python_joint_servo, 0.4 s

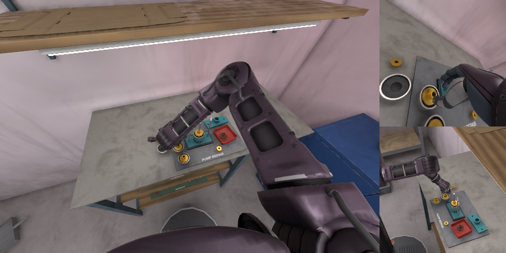R joints 98 3 -133 107 55 -73 141, 461 10 985, 0 -1 -100, 93 -38 0, 28, tips 13 19 105, 20 59 106, 5 59 106, -8 33 55, -18 32 50. Torso joints 807. Base. Head -7 52. Camera 126 -10 1522, 62 -8 -78, -12 -99 0
arm.servo_j([1.710, 0.047, -2.317, 1.860, 0.952, -1.280, 2.456])
arm.gripper.move(0.028)
arm.move_thumb(0.013, 0.019, 0.105)
arm.move_index(0.020, 0.059, 0.106)
arm.move_middle(0.005, 0.059, 0.106)
arm.move_ring(-0.008, 0.033, 0.055)
arm.move_little(-0.018, 0.032, 0.050)
torso.move(0.807)
base.move(0.000, 0.000, 0.000)
head.move(-0.122, 0.901)

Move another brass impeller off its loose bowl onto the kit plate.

arm.servo_j([1.686, 0.041, -2.324, 1.845, 0.935, -1.280, 2.463])
arm.gripper.move(0.027)
arm.move_middle(0.006, 0.059, 0.106)
